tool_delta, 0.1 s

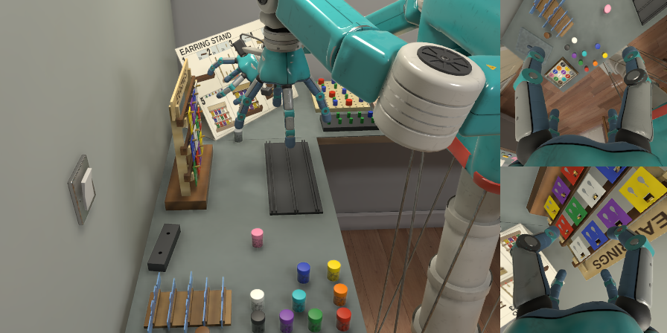R -85 539 1249, -78 62 11, -61 -79 9, 89, tips 0 -52 123, 51 0 123, 0 51 123, -51 0 123. L 43 384 747, 0 100 0, -9 0 100, 126, tips 0 73 123, 73 0 123, 0 -73 123, -73 0 123. Base. Camera 812, -2 54 84, 100 3 0

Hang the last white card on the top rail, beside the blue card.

R517484468500500500501t500500500i501500500m500500500r499500500 L500500500
